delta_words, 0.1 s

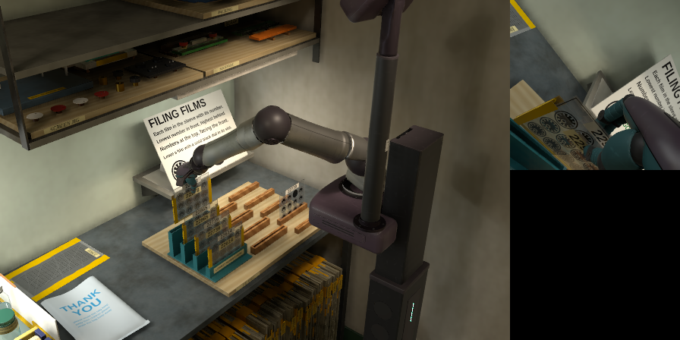R -222 1018 1731, 15 94 31, -77 -8 63, 1, tips 15 39 124, 23 55 125, 6 54 126, -10 42 56, -22 41 51. Camera 1275, 0 48 88, 100 0 0

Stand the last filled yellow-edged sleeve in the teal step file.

R left 16 down 9 near 12 tipaway 0 close 1t502514495i499494497m499492496r500500500l500500500
